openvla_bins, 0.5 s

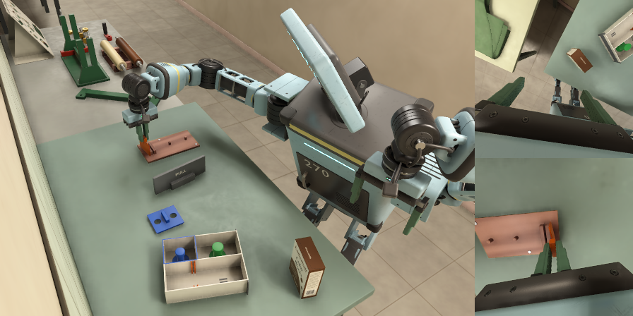R -339 -76 1377, -4 76 64, -77 38 -51, 10. L 297 112 791, -4 77 64, -72 -46 51, 110. Base. Camera 1843, 4 -77 -64

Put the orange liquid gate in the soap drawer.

144 114 72 127 136 135 0 128 128 128 128 128 128 255 128 128 128
